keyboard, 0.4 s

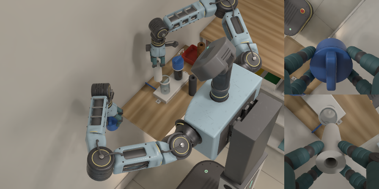R -58 1304 1093, -9 100 0, 14 2 -99, 18, tips 19 -18 130, 19 16 131, -19 16 130, -19 -18 130. L -267 1342 811, 0 100 0, -100 0 0, 41, tips 19 28 131, 19 -29 131, -19 -29 131, -19 28 131. Base. Camera 2407, -8 82 57, 100 10 0

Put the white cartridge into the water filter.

R> d11 f12 w5 q2 x15 L> x15
